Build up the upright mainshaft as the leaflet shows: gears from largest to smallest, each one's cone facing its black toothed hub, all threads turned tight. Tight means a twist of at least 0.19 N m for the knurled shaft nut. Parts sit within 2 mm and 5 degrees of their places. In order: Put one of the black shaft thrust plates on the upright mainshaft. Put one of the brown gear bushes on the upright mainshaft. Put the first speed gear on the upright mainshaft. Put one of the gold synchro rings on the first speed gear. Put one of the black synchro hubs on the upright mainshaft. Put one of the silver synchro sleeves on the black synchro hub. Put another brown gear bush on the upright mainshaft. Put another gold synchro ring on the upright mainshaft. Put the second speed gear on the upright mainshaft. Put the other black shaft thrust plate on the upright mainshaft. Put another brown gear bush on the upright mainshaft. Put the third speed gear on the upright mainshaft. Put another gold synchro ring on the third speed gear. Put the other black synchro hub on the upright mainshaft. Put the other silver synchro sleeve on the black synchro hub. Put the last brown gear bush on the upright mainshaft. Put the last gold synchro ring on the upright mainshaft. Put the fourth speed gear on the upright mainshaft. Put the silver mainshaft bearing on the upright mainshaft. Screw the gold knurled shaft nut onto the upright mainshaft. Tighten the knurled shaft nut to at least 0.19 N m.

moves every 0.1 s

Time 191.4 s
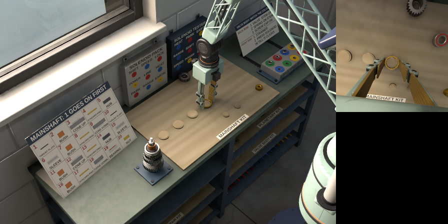C548 R530876603500600500572500569057e563683573

hold
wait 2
R500489500500500500490
R498478497
R491467487
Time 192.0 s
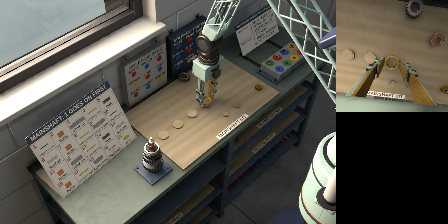C548 R530870603500600500572500569057e565679571

R483465475
R476467464
R472471457
R470476454
